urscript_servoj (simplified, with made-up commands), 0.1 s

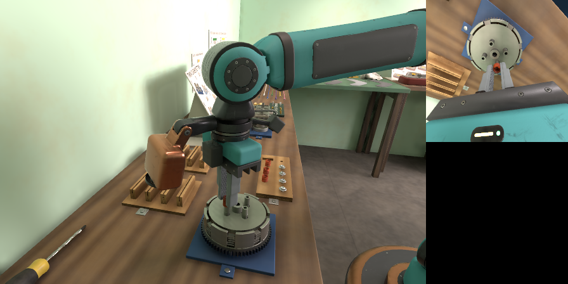R joints -33 9 90 0 81 -19, 642 372 97, 0 0 -100, -79 61 0, 16. Camera 532 744 371, 32 -86 -39, -93 -36 1
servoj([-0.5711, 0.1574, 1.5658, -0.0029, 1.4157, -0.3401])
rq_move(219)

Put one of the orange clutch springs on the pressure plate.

servoj([-0.5701, 0.1572, 1.5743, -0.0017, 1.4076, -0.3412])
rq_move(255)
